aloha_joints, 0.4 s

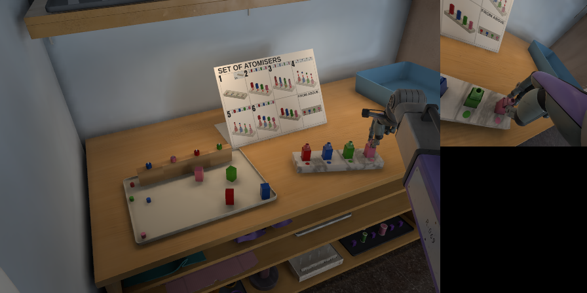R joints 54 96 120 0 -59 4, 477 -566 882, 4 3 -100, 54 -84 0, 9, tips 15 36 122, 24 62 123, 6 57 122, -8 29 64, -17 31 56. Torso joints 522. Base. Camera 170 331 1466, 63 -52 -57, -66 -75 -5
[0.950, 1.672, 0.120, 0.004, -1.028, 0.070, 0.10, 0.015, 0.036, 0.122, 0.024, 0.062, 0.123, 0.006, 0.057, 0.122, -0.008, 0.029, 0.064, -0.017, 0.031, 0.056, 0.522, 0.000, 0.000, 0.000]

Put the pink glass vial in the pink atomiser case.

[0.950, 1.672, 0.120, 0.003, -1.028, 0.071, 0.13, 0.015, 0.033, 0.122, 0.024, 0.064, 0.123, 0.006, 0.059, 0.122, -0.008, 0.030, 0.064, -0.016, 0.031, 0.056, 0.522, 0.000, 0.000, 0.000]
